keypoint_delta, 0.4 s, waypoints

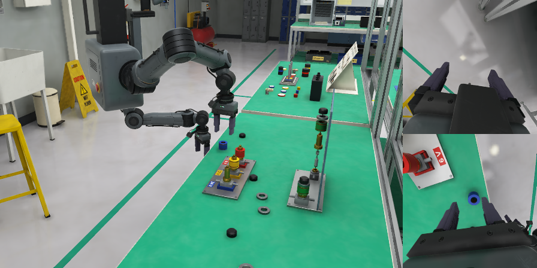R 96 575 1416, 0 100 -1, -89 0 45, 54. L 7 903 1883, 0 100 0, 46 0 -89, 94. Base. Camera 1468, 0 39 92, 100 0 0

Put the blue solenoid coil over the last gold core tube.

R498545517500501501500501501 L500500500500500500500500500
